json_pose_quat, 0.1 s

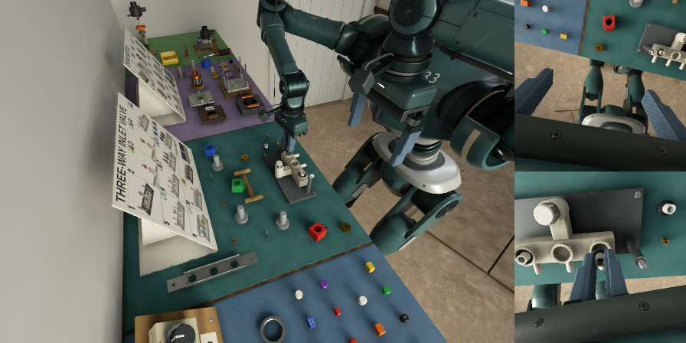R 335 -136 74, 0 0 -100, 14 -99 0, 12. L 316 157 317, 0 0 -100, 0 -100 0, 110. Base. Camera 636 442 617, -22 -67 -71, -94 34 -3
{"right": {"position": [0.335, -0.136, 0.074], "rotation": [0.001, -0.998, -0.070, -0.001], "gripper": 0.012}, "left": {"position": [0.316, 0.157, 0.317], "rotation": [0.001, 1.000, 0.001, 0.000], "gripper": 0.110}, "base": [0.000, 0.000, 0.000]}

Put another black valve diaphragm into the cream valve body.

{"right": {"position": [0.336, -0.137, 0.068], "rotation": [0.001, -0.998, -0.070, 0.001], "gripper": 0.010}}
